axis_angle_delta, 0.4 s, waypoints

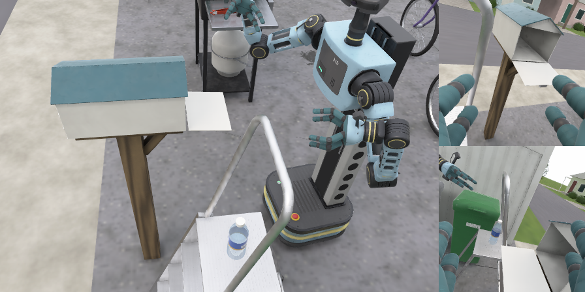R 441 -148 1292, 27 96 -7, 91 -23 35, 112, tips 19 -66 131, 19 66 131, -19 66 131, -19 -66 131. L 375 377 1209, 84 -50 -20, -45 -85 26, 76, tips 19 48 132, 19 -45 133, -19 -45 133, -19 45 133. Camera 887 1066 1965, -20 -66 -73, -97 26 4

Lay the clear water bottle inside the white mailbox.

right position: 0.0 0.0 0.0; rotation: 0.65 -0.76 0.10 0.1
left position: 11.2 4.8 -11.3; rotation: 0.37 0.67 0.64 19.2; gripper: 9.2; thumb: 0.0 0.7 -0.2; index: 0.0 -0.9 -0.2; middle: 0.0 -0.9 -0.2; ring: 0.0 0.9 -0.2
